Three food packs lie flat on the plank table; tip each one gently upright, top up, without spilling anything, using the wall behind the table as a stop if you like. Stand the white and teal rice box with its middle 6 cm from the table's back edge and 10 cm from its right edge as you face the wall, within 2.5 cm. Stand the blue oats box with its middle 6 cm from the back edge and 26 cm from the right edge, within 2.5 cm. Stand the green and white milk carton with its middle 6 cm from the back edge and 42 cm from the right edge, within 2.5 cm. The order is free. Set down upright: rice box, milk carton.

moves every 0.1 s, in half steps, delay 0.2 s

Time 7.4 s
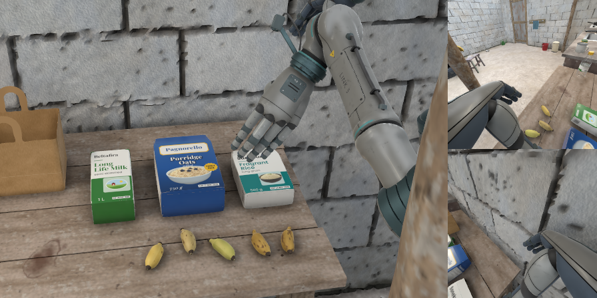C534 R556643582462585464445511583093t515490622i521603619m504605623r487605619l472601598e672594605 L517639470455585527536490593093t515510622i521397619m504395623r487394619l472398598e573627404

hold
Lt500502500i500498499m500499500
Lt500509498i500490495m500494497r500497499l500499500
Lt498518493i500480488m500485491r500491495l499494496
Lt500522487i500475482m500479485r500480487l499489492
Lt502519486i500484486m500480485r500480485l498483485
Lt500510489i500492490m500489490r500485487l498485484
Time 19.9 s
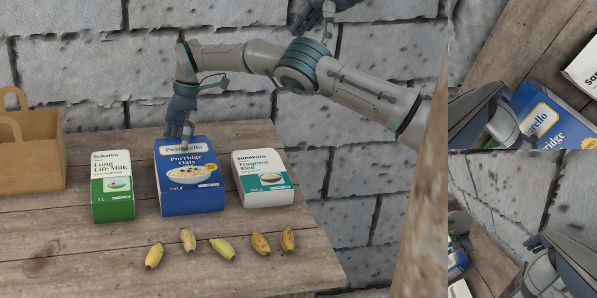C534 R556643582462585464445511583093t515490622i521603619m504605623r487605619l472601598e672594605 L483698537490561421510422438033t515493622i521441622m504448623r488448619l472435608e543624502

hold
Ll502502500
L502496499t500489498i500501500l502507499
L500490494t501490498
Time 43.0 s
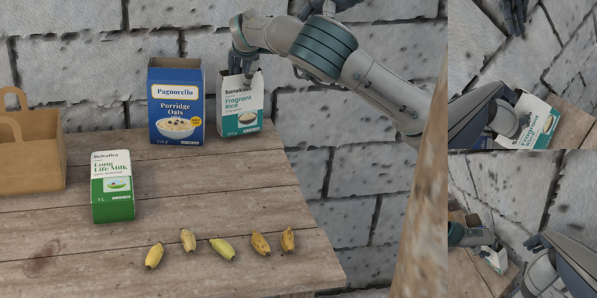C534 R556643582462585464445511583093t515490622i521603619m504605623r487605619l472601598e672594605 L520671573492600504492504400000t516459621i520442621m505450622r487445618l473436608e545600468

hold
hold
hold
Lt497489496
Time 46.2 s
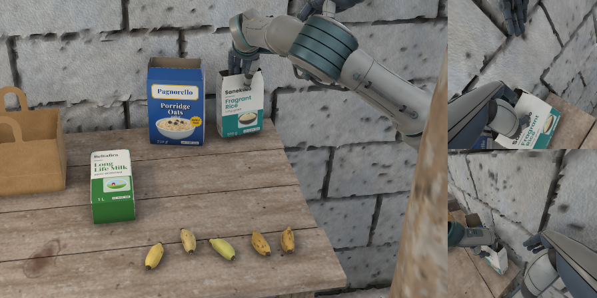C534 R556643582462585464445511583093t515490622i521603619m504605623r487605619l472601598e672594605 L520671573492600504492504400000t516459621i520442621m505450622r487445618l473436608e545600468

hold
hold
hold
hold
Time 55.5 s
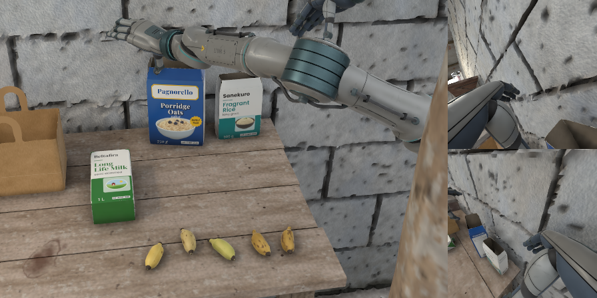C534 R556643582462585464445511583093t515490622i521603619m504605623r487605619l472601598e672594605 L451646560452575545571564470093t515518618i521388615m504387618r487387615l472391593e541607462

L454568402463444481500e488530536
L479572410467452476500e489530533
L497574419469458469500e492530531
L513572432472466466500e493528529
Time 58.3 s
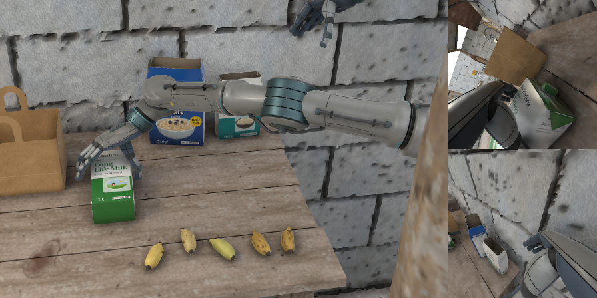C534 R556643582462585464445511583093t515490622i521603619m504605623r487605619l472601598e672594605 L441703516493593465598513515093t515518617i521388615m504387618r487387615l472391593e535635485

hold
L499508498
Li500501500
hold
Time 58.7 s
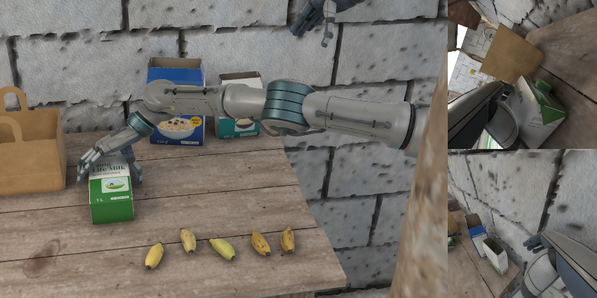C534 R557643582462585464445511583093t515490622i521603619m504605623r487605619l472601598e672594605 L441705516493593465598513515093t515518617i521387614m504387618r487387615l472391593e535637486

Lt501500501i500503501
hold
Li501503501
hold
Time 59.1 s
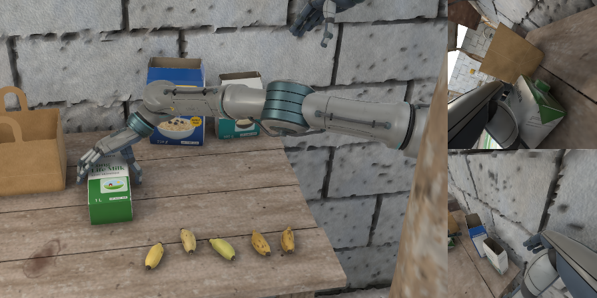C534 R557643582462585464445511583093t515490622i521603619m504605623r487605619l472601598e672594605 L441705516493593465598513515093t515518617i521387614m504387618r487387615l472391593e535637485

hold
hold
Li500502501
Li500502502
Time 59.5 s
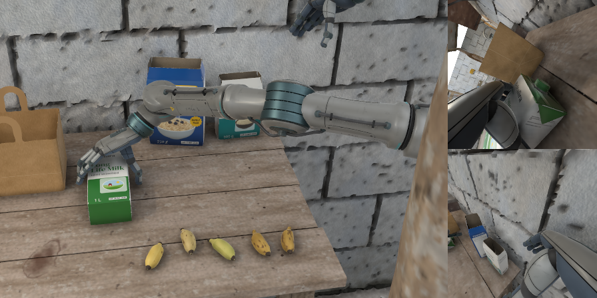C534 R556643582462585464445511583093t515490622i521603619m504605623r487605619l472601598e672594605 L441705516493593465598513515093t515519618i521388614m504387618r487387615l472391593e535637485

Lt501498500
Li500503502
hold
hold
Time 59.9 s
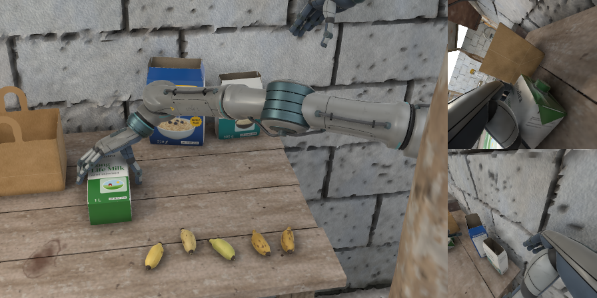C534 R557643582462585464445511583093t515490622i521603619m504605623r487605619l472601598e672594605 L441705516493593465598513515093t515518618i521387614m504387618r487387615l472391593e535637485

Lt499499501i500504502
Li500505502
hold
hold
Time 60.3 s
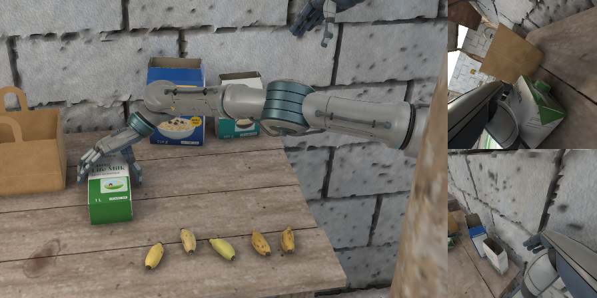C534 R557643582462585464445511583093t515490622i521603619m504605623r487605619l472601598e672594605 L441705516493593465598514515093t515518618i521387614m504387618r487387615l472391593e535637485

hold
Li501503501
hold
hold
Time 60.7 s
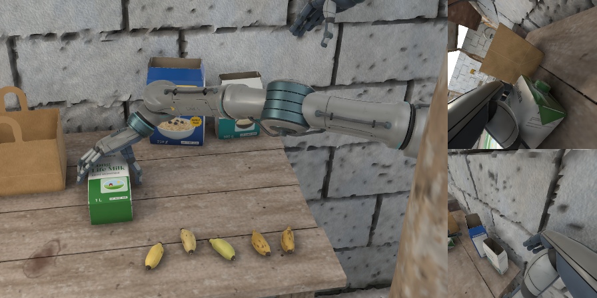C534 R557643582462585464445511583093t515490622i521603619m504605623r487605619l472601598e672594605 L441705516493593465598513515093t514518618i521389615m504387618r487387615l472391593e535637485

hold
Lt501499500
hold
Li500502501
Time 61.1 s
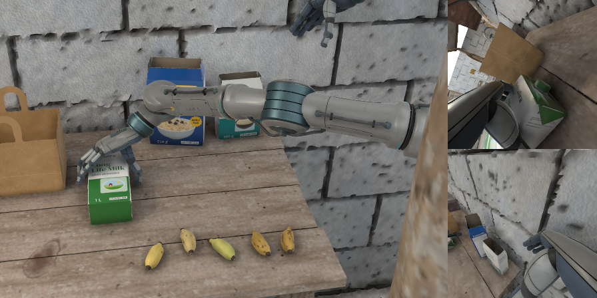C534 R557643582462585464445511583093t515490622i521603619m504605623r487605619l472601598e672594605 L441705516493593465598513515093t514518618i521389615m504387618r487387615l472391593e535637485

hold
hold
Li500502501
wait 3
Lt501501500
hold
Li501502502
hold
hold
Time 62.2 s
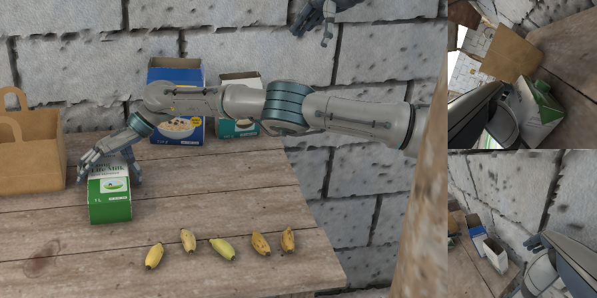C534 R557643582462585464445511583093t515490622i521603619m504605623r487605619l472601598e672594605 L441705516493593465598513515093t515518618i521389614m504387618r487387615l472391593e535637485

hold
Li500505502
hold
hold
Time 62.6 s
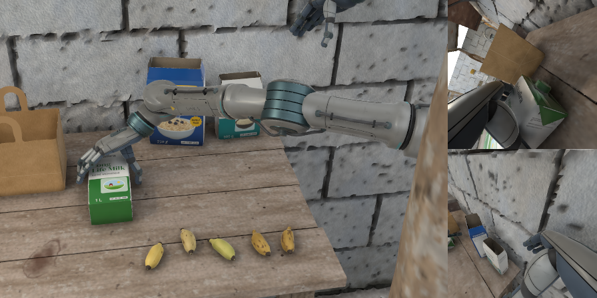C534 R557643582462585464445511583093t515490622i521603619m504605623r487605619l472601598e672594605 L441705516493593465598514515093t515518618i522386614m504387618r487387615l472391593e535637485

Lt499500499i500504501
Lt499500500
Lt499499500
Li501503501
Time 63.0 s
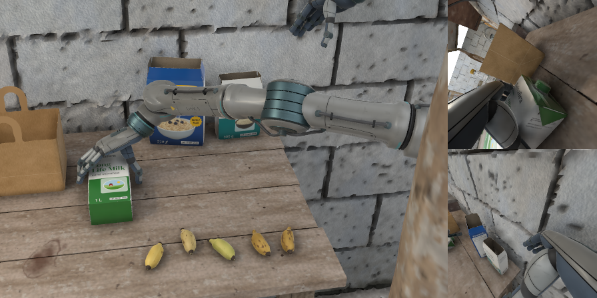C534 R557643582462585464445511583093t515490622i521603619m504605623r487605619l472601598e672594605 L441705516493593465598513515093t516519617i521389615m504387618r487387615l472391593e535637485

hold
Li501502501
hold
Li500501501
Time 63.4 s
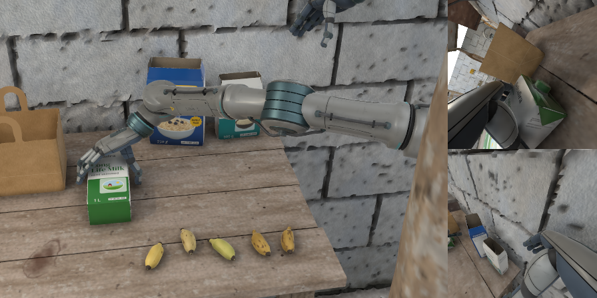C534 R556643582462585464445511583093t515490622i521603619m504605623r487605619l472601598e672594605 L441705516493593465598513515093t514518617i522390615m504387618r487387615l472391593e535637485

hold
Lt502501500
hold
Lm500502501r500503502l500501501
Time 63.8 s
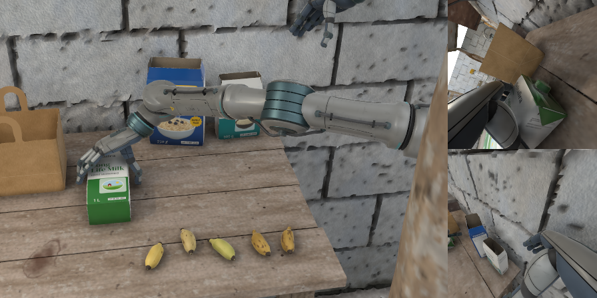C534 R557643582462585464445511583093t515490622i521603619m504605623r487605619l472601598e672594605 L441705516493593465598513515093t514517617i522388614m504387618r487387615l472391593e535637485

Lt501500500i500501501m500504503r500505503l500504503
Lr500506503
Lm500504502r500506503l500509506
Lm500505502r500505502
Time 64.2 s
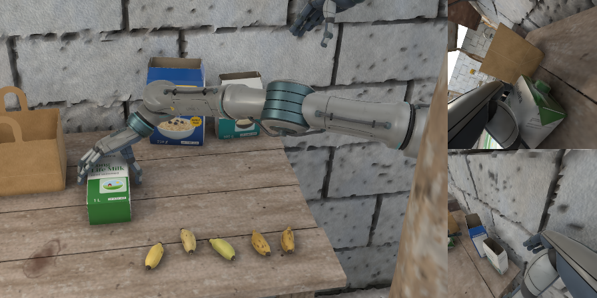C534 R557643582462585464445511583093t515490622i521603619m504605623r487605619l472601598e672594605 L441705516493593465598513515093t515518617i521386614m504390620r487391618l472394595e535637485

Li500503501m500505502r500499500
Lr500499499l500503502
Lm500504500l500503502
Lm500506500l500504502
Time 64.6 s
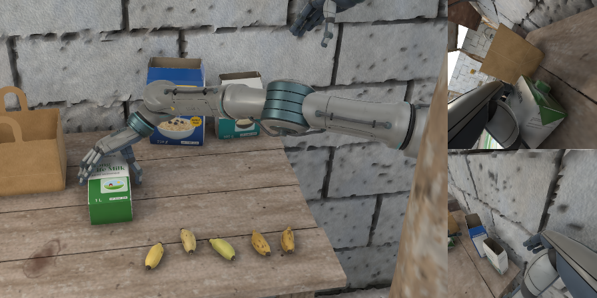C534 R557643582462585464445511583093t515490622i521603619m504605623r487605619l472601598e672594605 L441705516493593465598513515093t515518617i521387614m504395622r487392618l472401600e535637485

Ll501500500
Lm500506500r500499499l500499500
Lm500501500
Lt500495502i500504502m500501501r501498499l499500500
